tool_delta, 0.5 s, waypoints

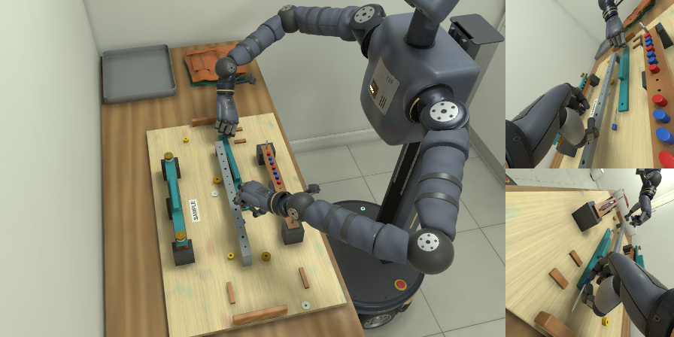R -85 1105 1142, -32 94 -13, 38 0 -92, 1, tips 17 34 106, 19 57 108, 6 43 70, -10 40 62, -21 40 56. L -7 1040 788, -42 90 12, 62 38 -68, 9, tips 17 -30 107, 18 -64 108, 6 -43 74, -10 -40 66, -21 -40 59. Base. Camera 1143, 1 75 67, 100 -1 0

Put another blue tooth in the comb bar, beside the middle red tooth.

R495500487t501510495i502490495m500500494r500501495l500501496 L500500501500500500501t500500500i500500500m500500500r500500500l500500500 B500500500
